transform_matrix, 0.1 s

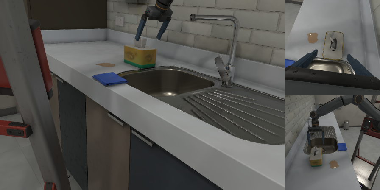R 699 -383 1020, 36 35 -86, 69 -72 0, 128. Camera -623 -524 1193, 93 11 -35, 13 -99 5
matrix: 0.627 0.689 0.364 0.699 0.596 -0.725 0.346 -0.383 0.502 0.000 -0.865 1.020; gripper: 0.128

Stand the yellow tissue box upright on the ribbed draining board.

matrix: 0.629 0.686 0.366 0.699 0.594 -0.727 0.343 -0.383 0.502 0.002 -0.865 1.019
